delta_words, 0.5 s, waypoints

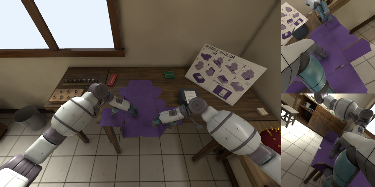R 118 683 336, -26 97 0, -97 -26 -1, 20, tips 24 30 134, 25 86 135, 9 55 93. L -108 707 432, 1 100 1, -100 1 -3, 119, tips 21 14 151, 30 -130 153, 5 -134 154. Base. Head 0 49. Camera 728, 0 75 66, 100 0 0

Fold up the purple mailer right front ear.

R left 66 down 1 tipright 7 close 1t500500500i499500500m500500501 L down 8 tipnear 1 tipleft 2t501499500i500500500m499502501 B500500500
